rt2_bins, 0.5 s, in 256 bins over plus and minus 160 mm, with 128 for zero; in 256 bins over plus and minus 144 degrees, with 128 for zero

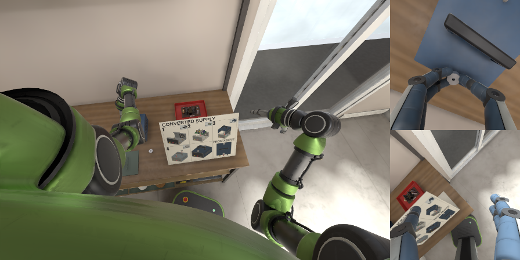R 522 -161 1239, 42 6 -91, -18 -97 -14, 126, tips 0 -75 146, 12 74 147, -12 74 147. L 476 588 966, 0 -1 -100, -77 63 -1, 11, tips 0 14 144, 12 -13 145, -12 -15 146. Base. Camera 93 23 1824, 43 15 -89, 33 -94 0

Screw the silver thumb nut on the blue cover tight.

0 128 128 128 128 128 128 0 128 128 128 128 128 128 128 128 128 129 128 128 128 128 97 254 128 128 128 128 128 128 128 128 128 128 128 128
